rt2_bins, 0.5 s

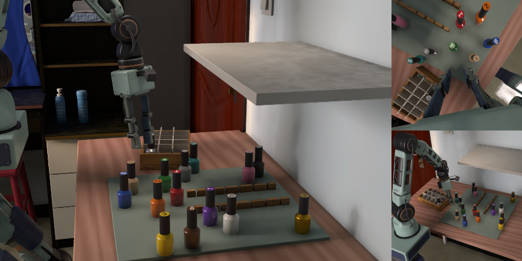R 408 -65 135, 10 -10 -99, -73 -68 -1, 35. Base. Camera 290 -1277 536, 20 93 -30, 98 -21 0

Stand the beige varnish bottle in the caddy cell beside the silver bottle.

0 104 84 122 147 144 124 190 128 128 128
